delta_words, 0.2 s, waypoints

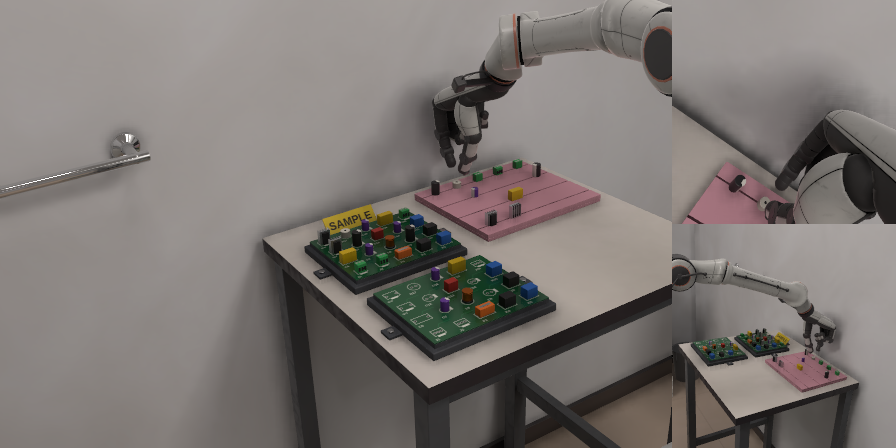R 183 586 1427, -3 100 4, -49 -5 87, 5, tips 21 47 176, 22 85 178, 9 62 105, -14 57 94, -30 55 84. Base. Camera 654, -4 44 90, 100 8 0

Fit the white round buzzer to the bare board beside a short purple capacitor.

R down 13 open 1t500499501i500501500m500500500r500500499l500500500 B500500500
